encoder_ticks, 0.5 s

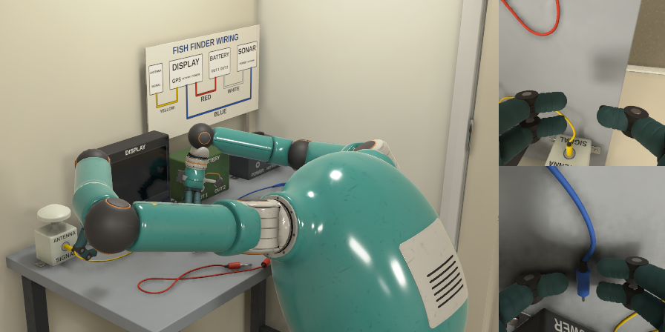R joints 93 46 -46 88 83 -93 -84, 567 -68 3, 0 28 -96, -78 60 17, 23, tips 0 -20 128, 12 20 131, -12 20 130. L joints 105 110 -68 122 108 -73 -51, 448 330 99, 19 -18 -96, 2 98 -18, 25, tips 0 21 130, 12 -21 131, -12 -20 130. Torso joints 357. Base. Camera -749 1293 869, 59 -73 -35, -78 -63 1
3104,2569,1527,3050,2988,995,1089,23,0,-20,128,12,20,131,-12,20,130,3245,3294,1278,3441,3282,1217,1466,25,0,21,130,12,-21,131,-12,-20,130,357,0,0,2048

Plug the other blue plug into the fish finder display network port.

3102,2567,1526,3048,2988,997,1089,11,0,-17,129,12,12,131,-12,12,130,3245,3294,1278,3440,3283,1216,1466,25,0,22,130,12,-21,130,-12,-21,131,357,0,0,2048
